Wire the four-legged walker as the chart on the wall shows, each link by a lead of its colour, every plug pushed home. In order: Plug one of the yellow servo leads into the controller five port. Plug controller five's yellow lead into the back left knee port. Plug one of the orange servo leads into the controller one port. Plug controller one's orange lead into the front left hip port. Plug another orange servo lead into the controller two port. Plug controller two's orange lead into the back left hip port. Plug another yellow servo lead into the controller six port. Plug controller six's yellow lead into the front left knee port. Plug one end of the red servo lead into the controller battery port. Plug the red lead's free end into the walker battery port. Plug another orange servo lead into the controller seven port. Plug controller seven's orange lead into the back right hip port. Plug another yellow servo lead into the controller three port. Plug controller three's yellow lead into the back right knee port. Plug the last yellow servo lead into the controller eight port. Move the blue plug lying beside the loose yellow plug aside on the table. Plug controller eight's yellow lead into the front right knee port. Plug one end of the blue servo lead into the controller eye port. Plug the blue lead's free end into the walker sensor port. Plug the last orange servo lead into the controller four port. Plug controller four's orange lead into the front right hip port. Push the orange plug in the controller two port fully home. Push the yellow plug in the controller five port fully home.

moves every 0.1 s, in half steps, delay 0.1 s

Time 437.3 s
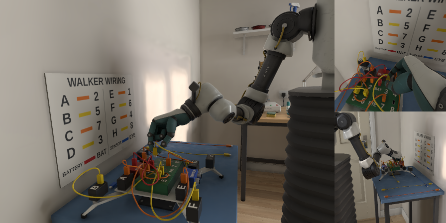C510 R488554389467582453410487541000t515538624i516560625m507545563r490542556l478542551e585539454

R502498500
hold
hold
hold
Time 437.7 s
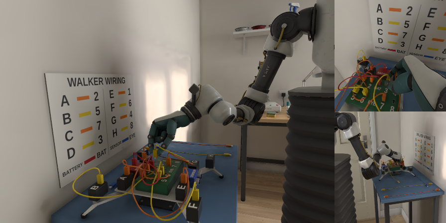C510 R488554389467582453409487540000t515538624i516560625m507545563r490542556l478542551e585539454

hold
R500498500
hold
hold
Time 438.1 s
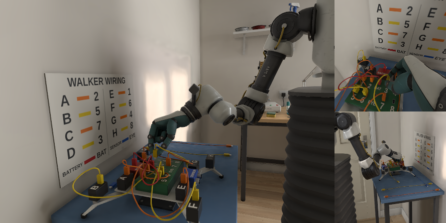C510 R488555389467582453409487540000t515538624i516560625m507545563r490542556l478542551e585539454

hold
R502508498502504504500
R502516496503506506500
R503518496
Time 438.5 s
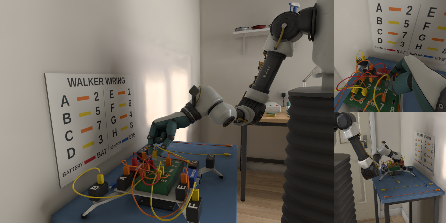C510 R488556389466582454410486542000t515538624i516560625m507545563r490542556l478542551e585539453

R502512498
R502506500
hold
hold
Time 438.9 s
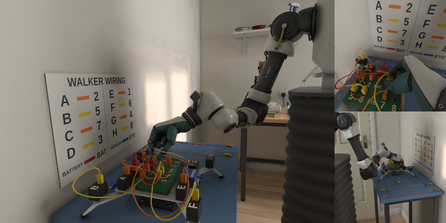C510 R488558389464582455411484543000t515538624i516560625m507545563r490542556l478542551e587540452

hold
hold
R502500500
hold
hold
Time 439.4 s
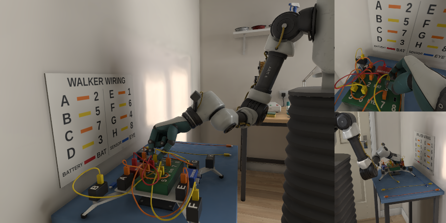C510 R488558389464582455411484543000t515538624i516560625m507545563r490542556l478542551e587540452

hold
R500494498
R500488498
R500488498
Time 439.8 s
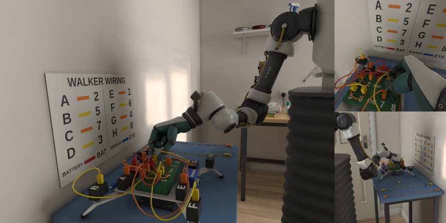C510 R488558389464582455411485543000t515538624i516560625m507545563r490542556l478542551e587540452

R502490498
hold
hold
hold
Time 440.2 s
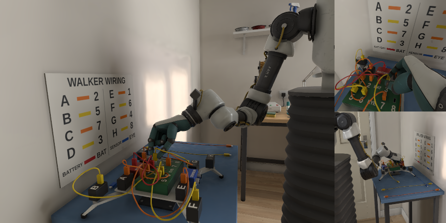C510 R488557389464582455411485543000t515538624i516560625m507545563r490542556l478542551e587540452

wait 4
R500498500
R500500500502500502500
R500504500
R502506500
R502506500
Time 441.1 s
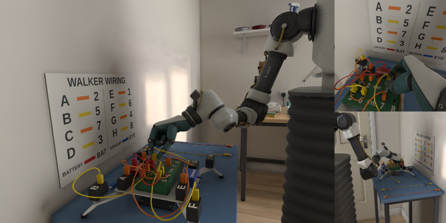C510 R488558389464582456411483542000t515538624i516560625m507545563r490542556l478542551e587540452

hold
hold
Rt503519493i503481493r500501500
Rt504529487i505472487r500501501l501499501
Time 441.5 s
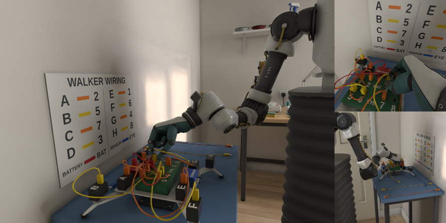C510 R488558389463582455411483542000t515538624i516560625m507545563r490542556l478542551e587540452

R500504500500498498500t505532484i507468484r500501500
R502508500498494496500t505533483i507468483
R502512500500492496500i506468483l500501499
R502516500500492498500
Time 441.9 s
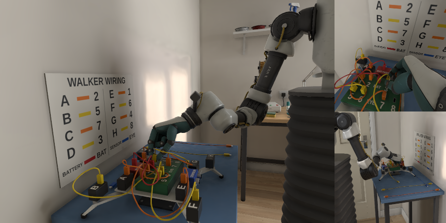C510 R488559389465582454410485540000t515539624i516560625m507545563r490543556l478541552e587540454

R502520500502492498500
R502524500502494498500
R502528498
R502522498500498498500t502531484
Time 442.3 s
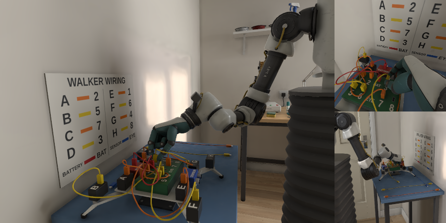C510 R488560389467582452408484536000t517539624i516560625m507545563r490543556l478542551e587539455

R504514498t503532483
hold
hold
hold
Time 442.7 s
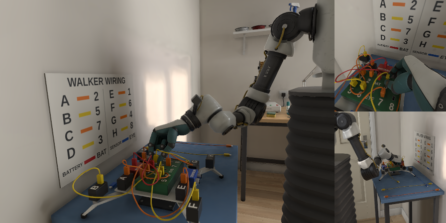C510 R488561389467581452408484535000t517539624i516560625m507545563r490543556l478542551e587539456

R500506498
R498496498
R498494498
hold
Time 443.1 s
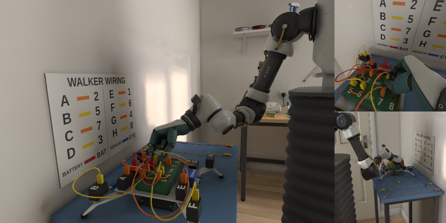C510 R488561389468582452408485535000t517539624i516560625m507545563r490543556l478542551e587539456

hold
R498496498t503530486i506470486
Rt501522491i504477491m500500499
Rt500516494i503483494
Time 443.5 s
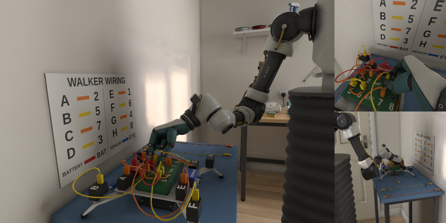C510 R488561389469582452408485535000t517539624i516560625m507545563r490543556l478542551e586539456

Rt499513496i502487496
Rt499510497i501489497
Rt499509497i501492497
Rt499507498i501493498m500500501l500499501
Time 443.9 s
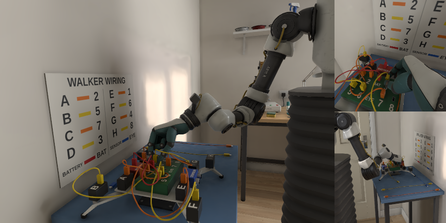C510 R488560389469582452408485535000t516537624i515560626m507545562r490543556l478542551e586539456

Rt499506498i501494498m500500502r500499501l501499501
Ri501495498m500499503r500499502l501499502
Rt499505499i501495499m500499503r500499503l501499502
Rm500499503l500499502
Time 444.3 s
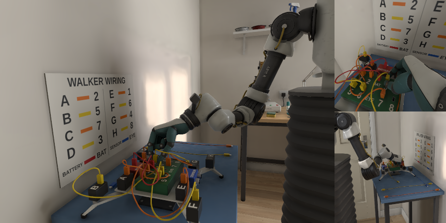C510 R488560389469582452408485535001t516537624i516560625m507545564r490542557l478541552e586539456

Rt499505499i500496499m500500503r500499502l500499502
R500496498r500499502
R500494498m500500502l501500502
R500492498
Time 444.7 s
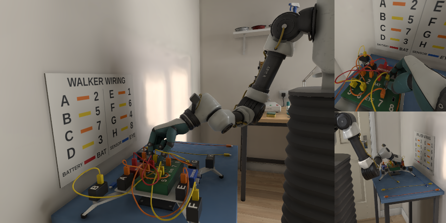C510 R488560389469582452408485535001t516536625i515561626m507544568r490541560l478540554e586539456

R502492500r500500501
R502490500m499500501
Rt500504499
R502492498
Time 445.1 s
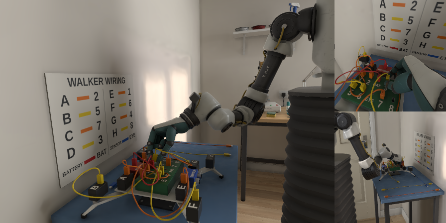C510 R488560389469582452408485535001t515537625i515561626m507544569r490541561l479540556e586539456

hold
hold
hold
Rt501512496i502488496r500500501
Rt502523490i504477491m500500499r500500499
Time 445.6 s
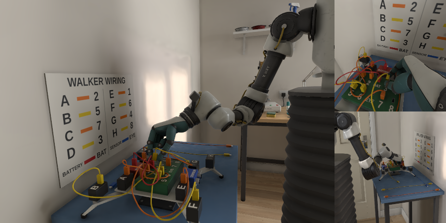C510 R488559389469582452408485535000t515537625i515561625m506544569r490541562l479540556e586539456

R502496498t504534483i506467484m500500498r500501498l500500498
Rt505534483i507466483m500500497r500500497
Ri507466482m500500497r500501497l500501498
Rm500500497l500501498
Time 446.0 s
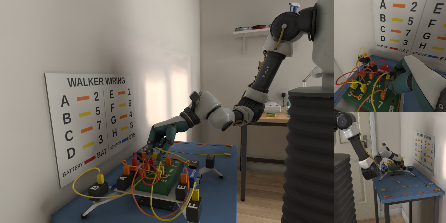C510 R488559389469582452408485535000t515538624i516560625m506544567r490541559l478540554e586539456

Rr500501498l500501498
Rt505534482m500501498r500501498l500501498
hold
hold
hold
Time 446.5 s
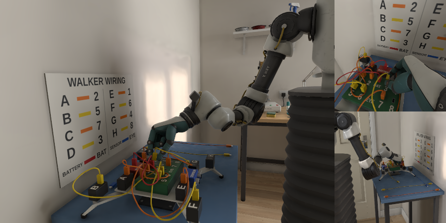C510 R488559389469582452408485535000t515539624i516560625m506545564r490543557l478542551e586539456

hold
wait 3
R502498502493508493500
R502502502488514485500
R502504500491512489500
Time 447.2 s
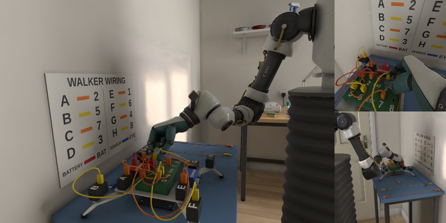C510 R488559389469581451408489539000t515539624i516560625m506545564r490543556l478542551e585539456

R502508498
hold
R502500500500500500500
hold
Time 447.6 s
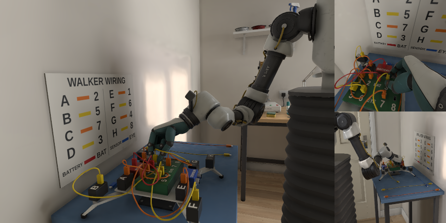C510 R488560389470581449410493542000t515539624i516560625m506545564r490543556l478542551e585539455

hold
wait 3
R502504500500498500500
R500508500500494498500
R502512500500492498500
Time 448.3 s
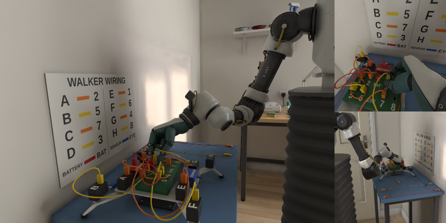C510 R488561389471581449409493541000t516539624i516560625m506545564r490543556l478542551e585538456

R502516500500492498500
R502522500500492500500
R502524498502492498500
R502524498
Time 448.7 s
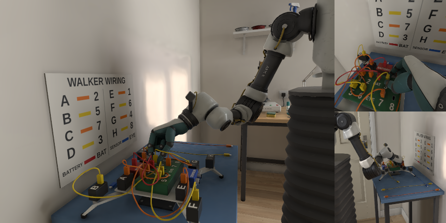C510 R488562390473580447407493536000t517539624i516560625m506545564r490543556l478542551e584538459

R502524498
hold
hold
R500508498
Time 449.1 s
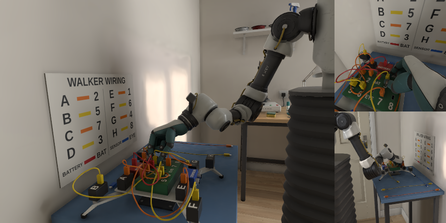C510 R488562390474580446406493534000t518540624i516560626m506545564r490543556l478542551e584538459

R498496498
R498494498
R500494498500500500500
hold
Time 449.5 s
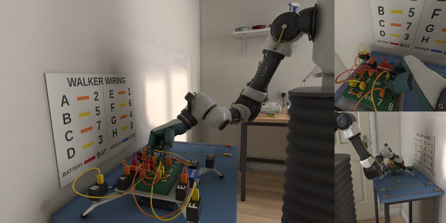C510 R488562390476581447406494535000t518539624i516560625m506545563r490543556l478542551e584537459

hold
Rt502532484i507467483m500500499
Rt500524489i505474488m500500502r500499502l501499501
Rt498507497i502489496m500498504r500497504l500499503
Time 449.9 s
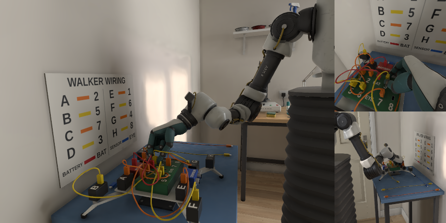C510 R488562390475581447406494535000t518539624i516560625m506545563r490543556l478542551e584537459

Rt497494500i500501500m500499509r500498508l500498504
R502496498t498493500i500502500m500500508
Rt498493500i500502500r500500504l500500502
Ri499502500r500500502l501500502
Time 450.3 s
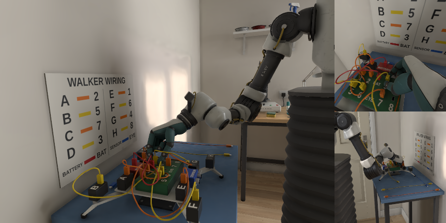C510 R488561390475581447406494535003t516534624i516561625m506543571r490540564l478540555e584537459

Rt499496500i500501500m500500502
Rt499498500l500500502
Ri500499500m500500501l500500502
Rt499499501
Rt499500501
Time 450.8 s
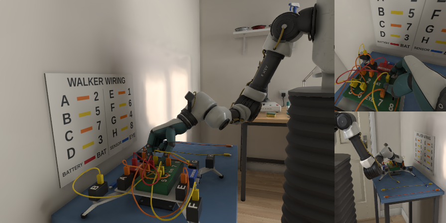C510 R488561389475581447406494535008t515530624i515562626m506544574r490540566l478540559e584537459

Rl500499501
R500496498502500498500
R498492498503500494500
R498488496503500494500t498500500
R498486496503500494500t500501500
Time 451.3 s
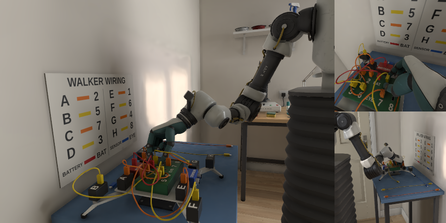C510 R488561390477582448406496535008t515530625i515562626m506544574r490540566l478539560e583537458

R498486496505500493500
R498484496505500493500
hold
hold
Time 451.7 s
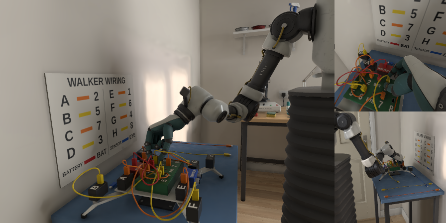C510 R487559389481584450406499535007t514531625i515562625m506544574r490540566l478539560e580536457

hold
R504500502500500502500
R504502502502502504500
R504502500
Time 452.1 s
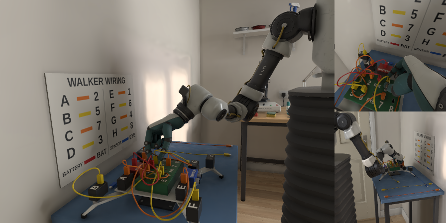C510 R487559389481585450406499535007t515531625i515562626m506544574r490540566l478539560e580536457

hold
hold
R502498500
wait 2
Rt500506500i500495500
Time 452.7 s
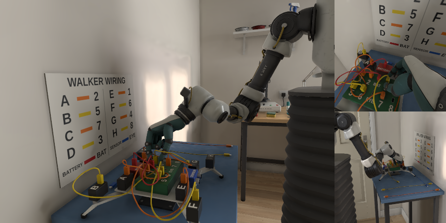C510 R487559389479585451407498536007t515531625i515562625m506544574r490540566l478539560e581537456

hold
Rt501507500i501494500
Rt501504499i501496499
Rt501510496i502490496m500500498r500500498l501501498
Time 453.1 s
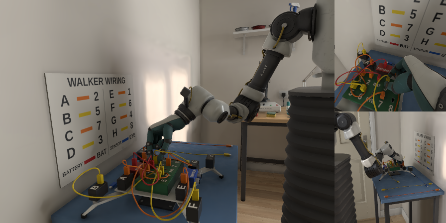C510 R487559390479585451407498536002t515535626i516559626m506544574r490540566l478539560e581537456

Rt502516494i503485494m500500497r500500497
Rt502517494i503484494m500500497l501501497
Ri502484494m500500497r500500497
Rm500500497r500500497l500500498
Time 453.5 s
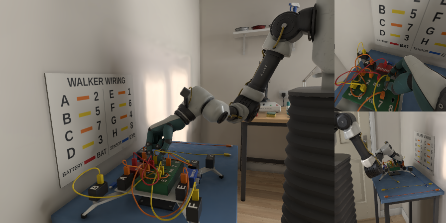C510 R487560389480585451407498536000t515536625i517558626m506544571r490540563l479540557e581537456

Rm500500497r500500497l500500498
Rm500500497r500500497l500500498
hold
Rm500500497r500501497l500501498
R500496500498500496500
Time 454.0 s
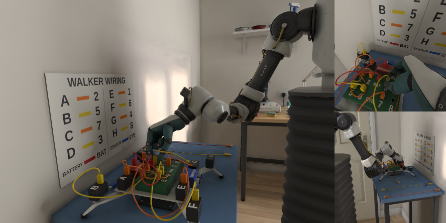C510 R487559389479585451407498535000t514536625i516558625m507544567r491540559l479540554e581537456

Rm500500497l500501498
Rr499501499
hold
Rt502517494m500501498r499502499
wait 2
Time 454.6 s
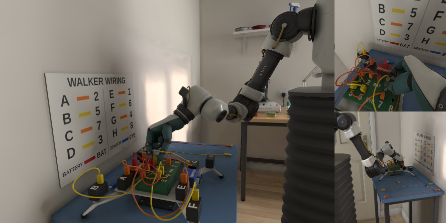C510 R487559389481585450407500535001t514536624i516558625m507545563r490543556l478541551e580536456

R502492500
R502488500
hold
R502490498500500500500
hold
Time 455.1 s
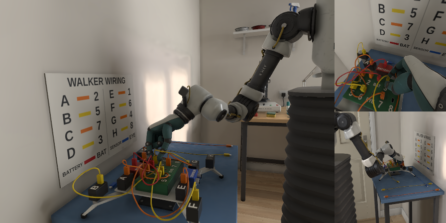C510 R487559390481585450407500536001t514536624i516558625m507545562r490543556l478541551e580536457

R502490500
hold
R502488500
R502482500
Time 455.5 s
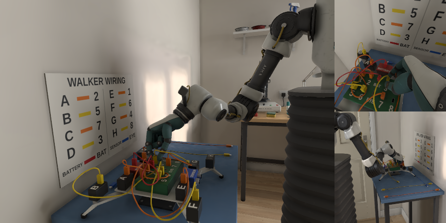C510 R487559389482585451407500536001t513536624i516558626m507545562r490543556l478541551e579536456

R504480500501502506500
R506486501502508516500
R508500501502510518500
R506508499
